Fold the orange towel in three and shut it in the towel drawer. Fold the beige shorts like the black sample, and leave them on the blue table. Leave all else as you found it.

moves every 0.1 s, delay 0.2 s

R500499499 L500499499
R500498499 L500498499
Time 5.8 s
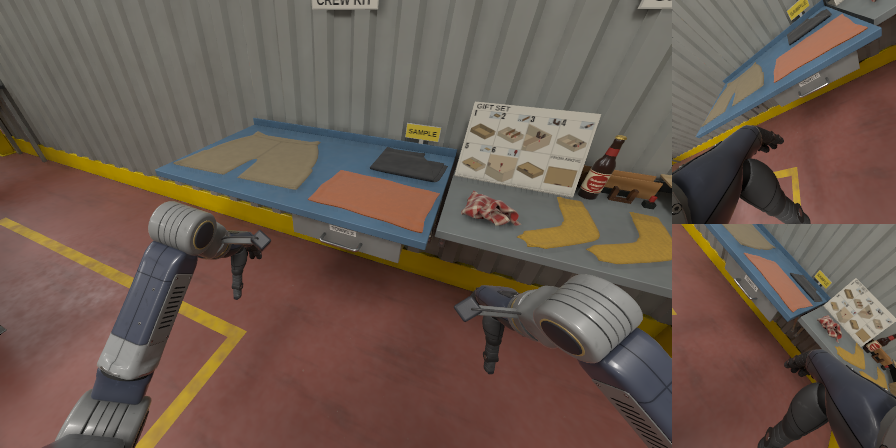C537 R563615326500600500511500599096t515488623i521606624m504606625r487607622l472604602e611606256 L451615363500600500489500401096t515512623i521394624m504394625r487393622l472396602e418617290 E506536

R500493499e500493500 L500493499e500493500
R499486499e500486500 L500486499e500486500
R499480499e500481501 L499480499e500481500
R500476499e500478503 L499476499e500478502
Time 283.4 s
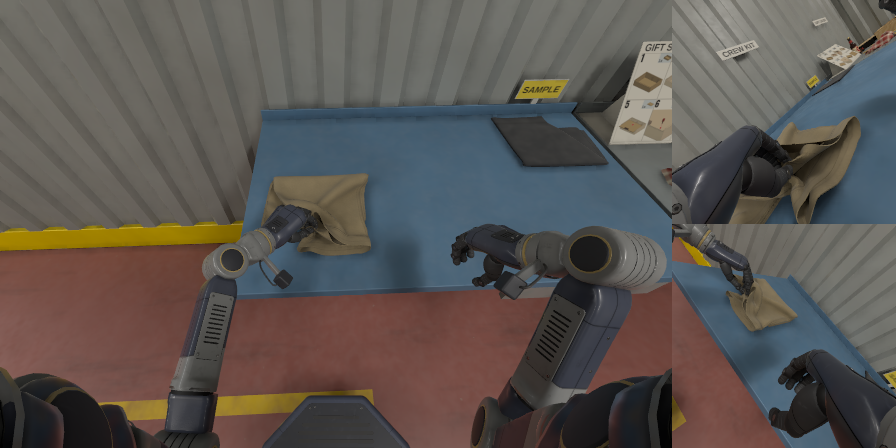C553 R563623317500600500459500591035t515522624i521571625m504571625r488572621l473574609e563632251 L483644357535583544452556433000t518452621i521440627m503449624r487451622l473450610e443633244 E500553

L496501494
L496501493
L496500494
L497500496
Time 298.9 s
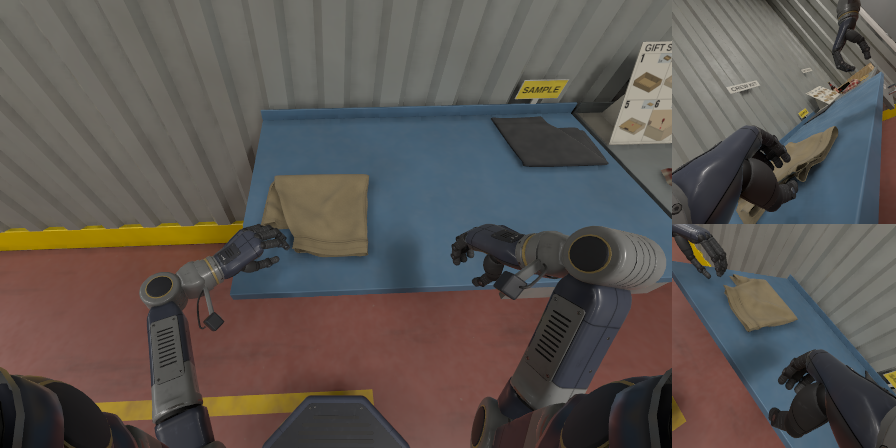C553 R563623318500600500459500591035t515522624i521571625m504571625r488572621l473574609e563632251 L466642339555571544445571455026t515474624i521432625m504432625r487432622l472430609e451633238 E500553

L489492490497499502500
L490492491497499503500
L491491491496499505500
L490491491495499505500
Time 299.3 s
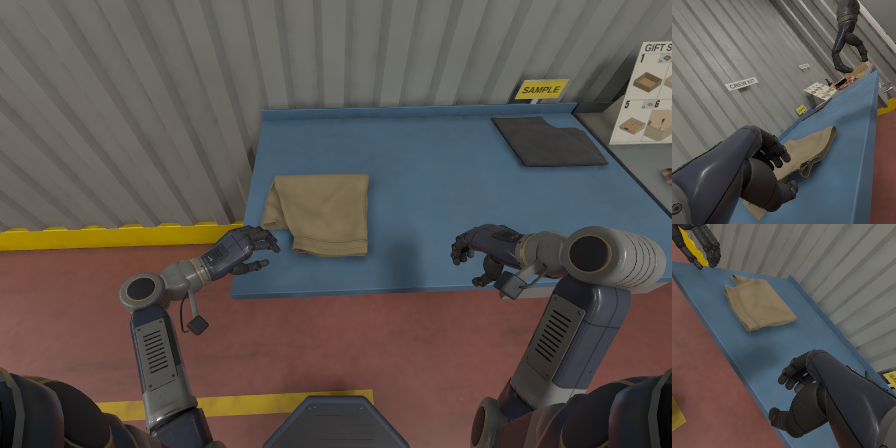C553 R563623318500600500459500591035t515522624i521571625m504571625r488572621l473574609e563632251 L461638335552575542443567452026t515474624i521432625m504432625r487432622l472430609e452632238 E500553

L490491491494498505500
L490491491494498505500
L490490490495499505500
L490490490495499506500
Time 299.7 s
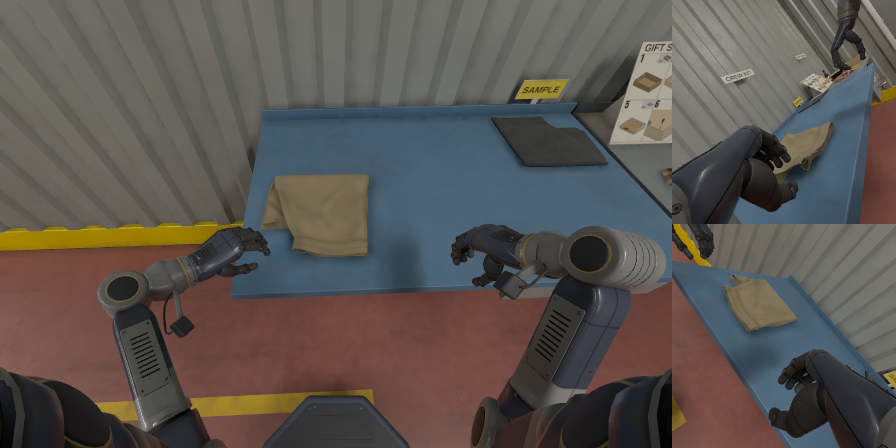C553 R563623318500600500459500591035t515522624i521571625m504571625r488572621l473574609e563632251 L457635331545581537440558446026t515474624i521432625m504432625r487432622l472430609e452632238 E500553

L490490490495498506500
L490490490495498505500
L490490490494499505500
L490490490494499505500
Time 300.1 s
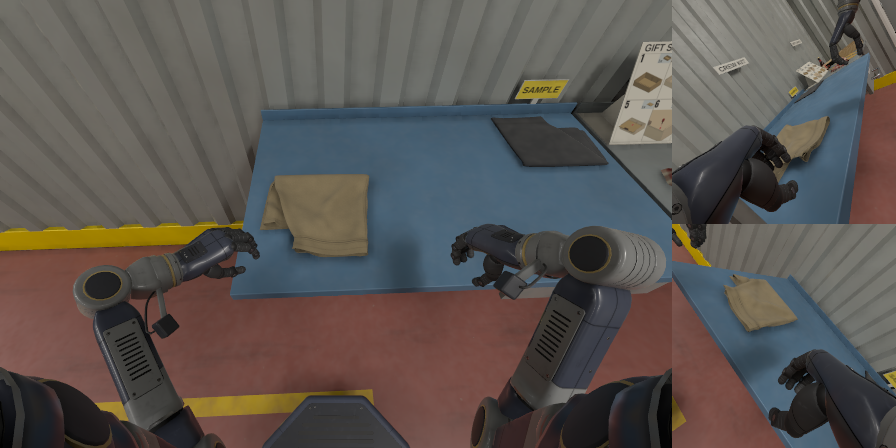C553 R563623318500600500459500591035t515522624i521571625m504571625r488572621l473574609e563632251 L452631327537587532436549440026t515474624i521432625m504432625r487432622l472430609e450633240 E500553

L490490490495498505500
L490489490495498505500
L490489490494499506500
L490489489494499506500
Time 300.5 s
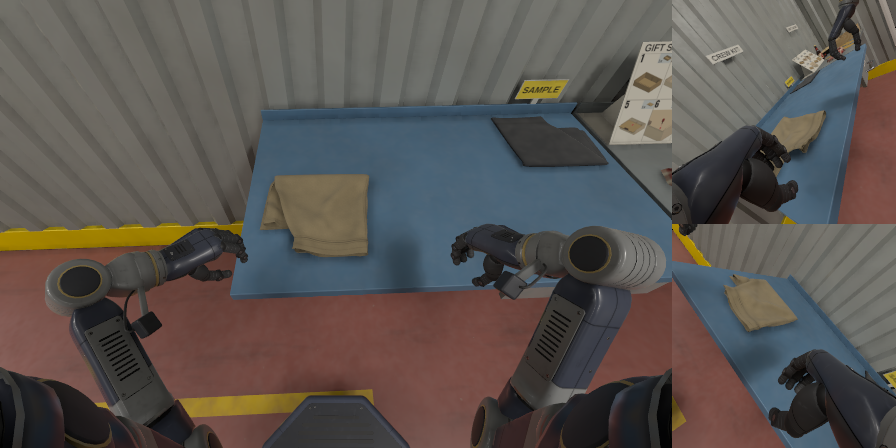C553 R563623318500600500459500591035t515522624i521571625m504571625r488572621l473574609e563632251 L447627323529592525435538435026t515474624i521432625m504432625r487432622l472430609e447633243 E500553

L490489489495498505500
L489488489495498505500
L492491492496499504500
L496496496
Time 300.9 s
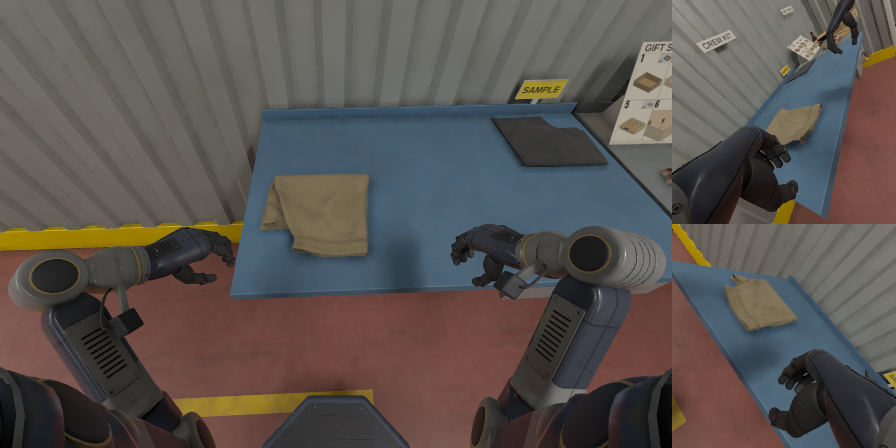C553 R563623318500600500459500591035t515522624i521571625m504571625r488572621l473574609e563632251 L442623318521596518434527430026t515474624i521432625m504432625r487432622l472430609e441633247 E500553

hold
hold
hold
hold
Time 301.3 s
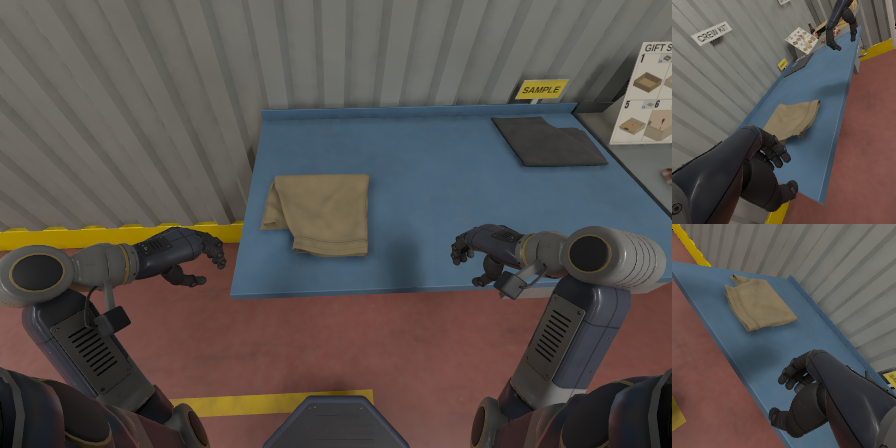C553 R563623318500600500459500591035t515522624i521571625m504571625r488572621l473574609e563632251 L440620316517597515434522429026t515474624i521432625m504432625r487432622l472430609e438632249 E500553

R500499498501500500500t500496500i500504500m500504500r500504500l500504500 L500499497t500505500i500495500m500495500r500495500l500495500
R500499496502500500500t500487500i500513500m500513500r500513500l500513500 L500499496t500513500i500487500m500487500r500488500l500487500
R501499495503500500500t500483500i500517500m500517500r500515500l500515500 L500499494501499501500t500521500i500479500m500479500r500483500l500482501
R501499494503500500500r500513500 L499499492502499501500r500486500l501486500
R501498492503500500500 L499499491503499501500r500489500
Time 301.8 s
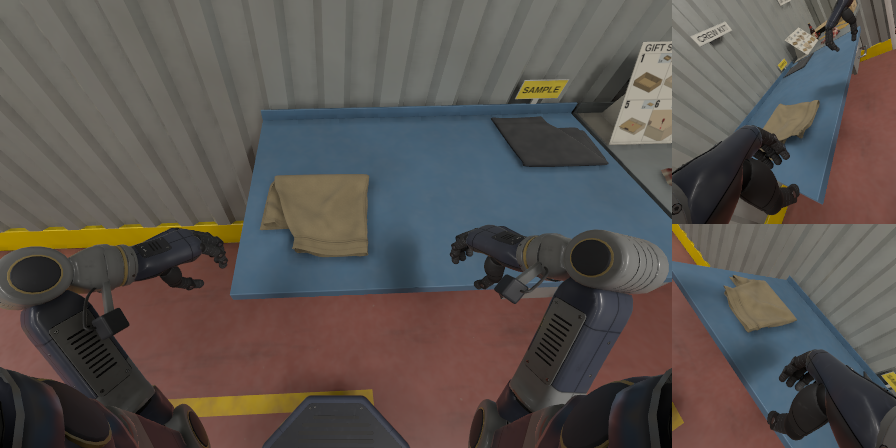C553 R563623317500600502459498591051t515514625i521580625m504580625r488580622l472583609e562632250 L440620315517597515434522429043t515482624i521424625m504424625r487424622l472421609e439632249 E500553

R501498492504500500500l500502499 L499499491503499502500l500497499
R501498491504500500500 L499498490503498502500
R501498491505500500500 L499499489503498501500
R501498491505500501500l500501500 L499499488502498501500
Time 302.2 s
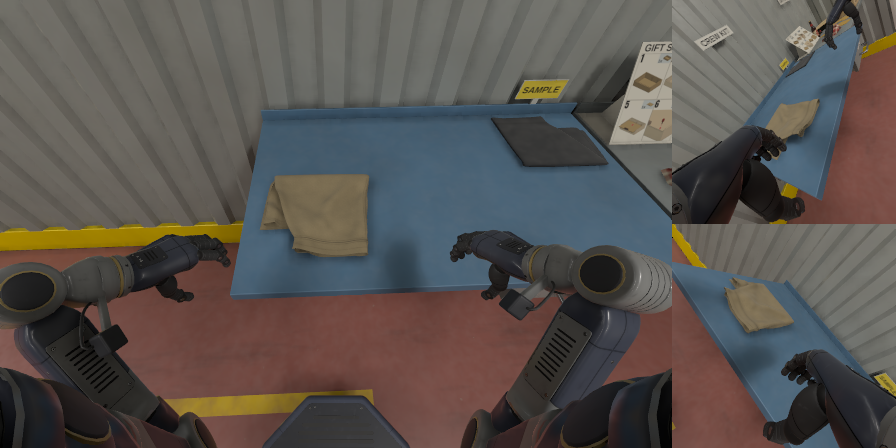C553 R563622314500600507459493591070t515504624i521589625m504589625r488590622l472590609e558633247 L439620312514597519434524428070t515495624i521411625m504411625r487410622l473410609e442633246 E500553

R502498490505500501500 L499498489502499502500
R502498491504500500500 L499499490503499502500
R501498492504500500500 L498499490503499501500
R501498492504500500500 L499499491502499501500
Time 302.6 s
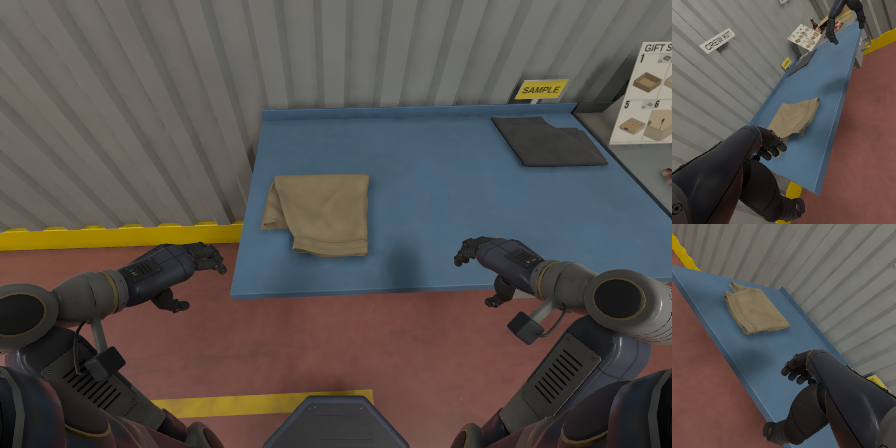C553 R564621311499599515459486590070t515504624i521589625m504589625r488590622l472592608e552633243 L439619308511597524436525428070t515496624i521411625m504410625r487410622l472408608e447633243 E500553

R501498493503500500500 L499499492502499501500
R500499494502500500500 L499499493
R500500496 L500499495501499500500
R500499498501500500500 L500500497
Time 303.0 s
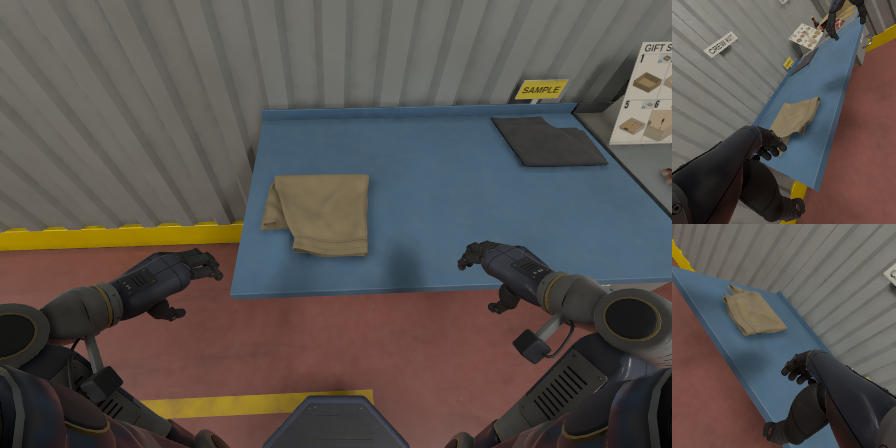C553 R564620308500598520459482590070t515504624i521589625m504589625r488590622l472592608e546633240 L438619304510596527437527428070t515496624i521411625m504410625r487410622l472408608e452633241 E500553

hold
hold
R500500499
hold
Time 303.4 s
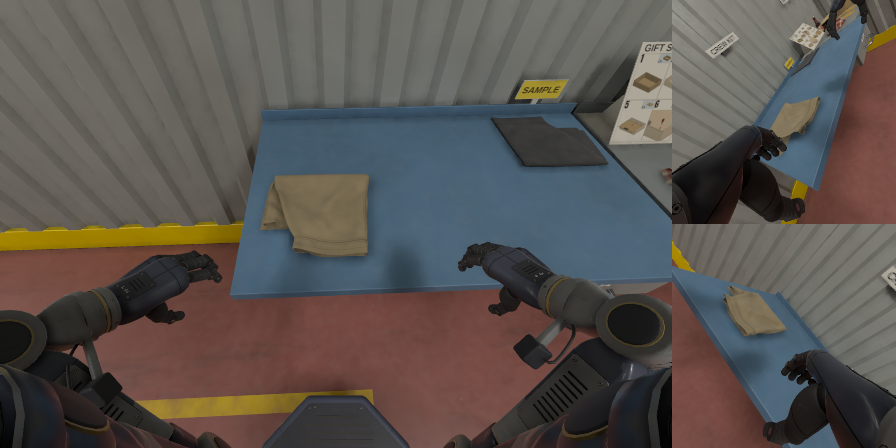C553 R564620308500598521459481589070t515504624i521589625m504589625r488590622l472592608e545632239 L438619303510596528437527427070t515496624i521411625m504410625r487410622l472408608e453633241 E500553

hold
hold
hold
hold
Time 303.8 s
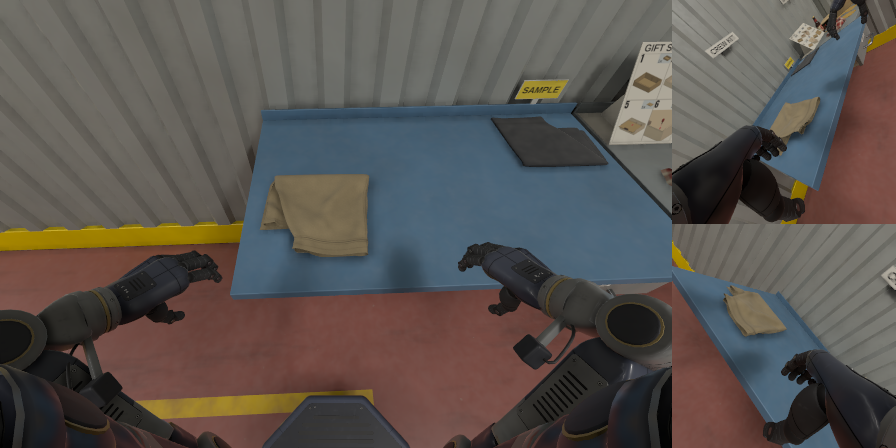C553 R564620308500598521459481589070t515504624i521589625m504589625r488590622l472592608e545632239 L438619304510596528437527427070t515496624i521411625m504410625r487410622l472408608e453633241 E500553

hold
hold
hold
hold
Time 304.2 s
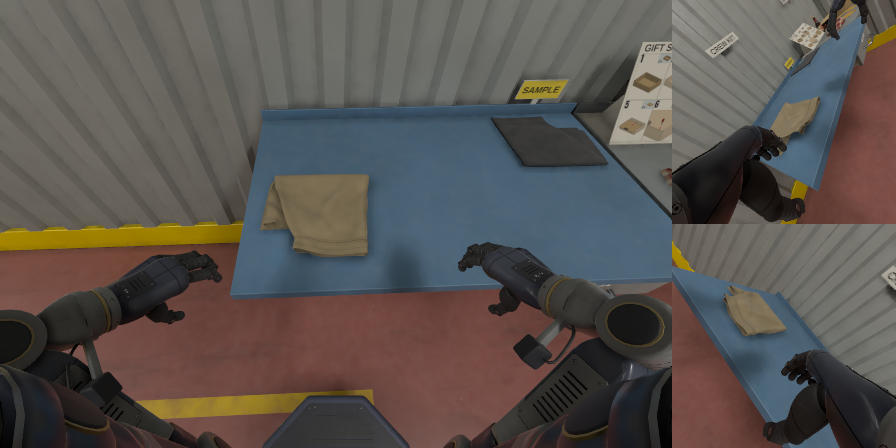C553 R564620308500598521459481589070t515504624i521589625m504589625r488590622l472592608e545632239 L438619304510596528437527427070t515496624i521411625m504410625r487410622l472408608e453633241 E500553

done
